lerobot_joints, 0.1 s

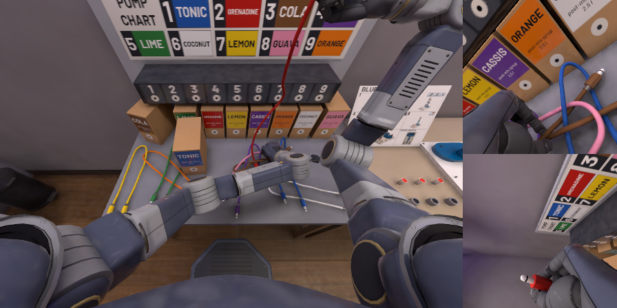R joints 20 71 5 83 95 -92 96, 488 -142 1418, -28 88 39, 82 43 -37, 0, tips 14 43 123, 17 51 124, 6 45 62, -10 44 56, -22 42 50. L joints -38 51 -47 49 -15 -87 82, 503 -174 841, 19 13 -97, -96 -17 -21, 0, tips 15 -34 126, 17 -52 126, 6 -44 65, -9 -40 58, -21 -40 53. Torso joints 590. Base. Head 0 55. Camera 106 -2 1441, 57 0 -82, 0 -100 0
{"right_j1.pos": 19.7, "right_j2.pos": 70.7, "right_j3.pos": 5.2, "right_j4.pos": 82.7, "right_j5.pos": 95.3, "right_j6.pos": -92.2, "right_j7.pos": 95.7, "right_grip.pos": 0, "right_thumb_x.pos": 13.9, "right_thumb_y.pos": 42.5, "right_thumb_z.pos": 123.1, "right_index_x.pos": 16.9, "right_index_y.pos": 51.3, "right_index_z.pos": 124.4, "right_middle_x.pos": 6.3, "right_middle_y.pos": 45.1, "right_middle_z.pos": 62.5, "right_ring_x.pos": -9.7, "right_ring_y.pos": 43.5, "right_ring_z.pos": 55.5, "right_little_x.pos": -22.2, "right_little_y.pos": 41.8, "right_little_z.pos": 50.3, "left_j1.pos": -37.8, "left_j2.pos": 50.5, "left_j3.pos": -46.8, "left_j4.pos": 49.4, "left_j5.pos": -15.0, "left_j6.pos": -87.2, "left_j7.pos": 81.9, "left_grip.pos": 0, "left_thumb_x.pos": 15.5, "left_thumb_y.pos": -33.5, "left_thumb_z.pos": 125.7, "left_index_x.pos": 17.1, "left_index_y.pos": -52.2, "left_index_z.pos": 125.9, "left_middle_x.pos": 6.3, "left_middle_y.pos": -43.6, "left_middle_z.pos": 65.2, "left_ring_x.pos": -9.5, "left_ring_y.pos": -40.1, "left_ring_z.pos": 58.4, "left_little_x.pos": -21.1, "left_little_y.pos": -39.8, "left_little_z.pos": 52.9, "t1.pos": 590.5, "forward.pos": 0.0, "left.pos": 0.0, "turn_left.pos": 0.0, "pan.pos": 0.0, "tilt.pos": 55.0}

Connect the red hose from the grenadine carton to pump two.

{"right_j1.pos": 19.7, "right_j2.pos": 70.7, "right_j3.pos": 5.2, "right_j4.pos": 82.7, "right_j5.pos": 95.3, "right_j6.pos": -92.2, "right_j7.pos": 95.7, "right_grip.pos": 0, "right_thumb_x.pos": 17.2, "right_thumb_y.pos": 62.4, "right_thumb_z.pos": 114.2, "right_index_x.pos": 20.7, "right_index_y.pos": 31.4, "right_index_z.pos": 114.5, "right_middle_x.pos": 6.3, "right_middle_y.pos": 44.7, "right_middle_z.pos": 63.3, "right_ring_x.pos": -10.2, "right_ring_y.pos": 43.1, "right_ring_z.pos": 55.6, "right_little_x.pos": -21.9, "right_little_y.pos": 41.9, "right_little_z.pos": 50.2, "left_j1.pos": -37.8, "left_j2.pos": 50.5, "left_j3.pos": -46.9, "left_j4.pos": 49.4, "left_j5.pos": -15.0, "left_j6.pos": -87.2, "left_j7.pos": 81.9, "left_grip.pos": 0, "left_thumb_x.pos": 17.5, "left_thumb_y.pos": -62.5, "left_thumb_z.pos": 113.9, "left_index_x.pos": 21.1, "left_index_y.pos": -26.7, "left_index_z.pos": 113.3, "left_middle_x.pos": 6.3, "left_middle_y.pos": -44.6, "left_middle_z.pos": 63.2, "left_ring_x.pos": -9.5, "left_ring_y.pos": -40.9, "left_ring_z.pos": 56.8, "left_little_x.pos": -20.9, "left_little_y.pos": -40.5, "left_little_z.pos": 52.2, "t1.pos": 590.5, "forward.pos": 0.0, "left.pos": 0.0, "turn_left.pos": 0.0, "pan.pos": 0.1, "tilt.pos": 54.9}
